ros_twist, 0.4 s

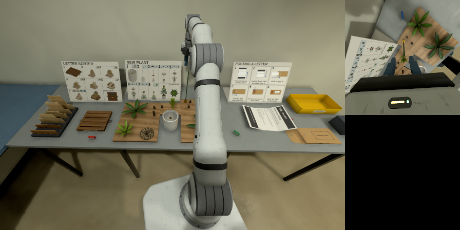R 728 -172 309, 1 0 -100, -93 -37 -1, 36. Base. Camera -1 130 739, 63 -17 -75, -26 -97 0

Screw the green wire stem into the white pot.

twist: {linear: {x: -0.004, y: -0.001, z: -0.016}, angular: {x: 0.00, y: 0.00, z: 0.00}}
gripper: {position: 0.020}
cmd_vel: {linear: {x: 0.000, y: 0.000}, angular: {z: 0.000}}
